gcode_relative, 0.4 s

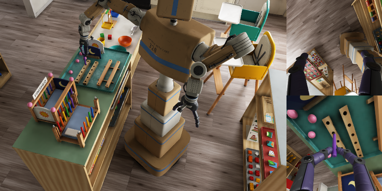R 223 -667 141, 18 -1 -98, 0 100 -1, 7, tips 0 -12 146, 0 11 146. L 324 372 416, 0 0 -100, 0 -100 0, 126, tips 0 75 146, 0 -74 147. Base. Camera 1037 700 1439, -49 -43 -76, -69 72 4

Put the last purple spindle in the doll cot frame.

T1 G91 G1 X40.4 Y65.4 Z26.6 A0.0 B0.0 C0.0 S0.0
T2 G91 G1 X-0.3 Y0.0 Z0.1
